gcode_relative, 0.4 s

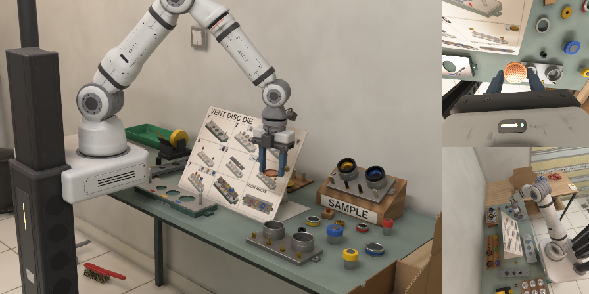R 334 -448 177, -1 1 -100, 22 -98 -2, 51. Base. Camera -839 -1476 740, 65 69 -30, 73 -68 2

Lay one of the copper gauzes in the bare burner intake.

G91 G1 X-43.2 Y-49.2 Z-65.5 A0.2 B-0.3 C-8.4 S45.7
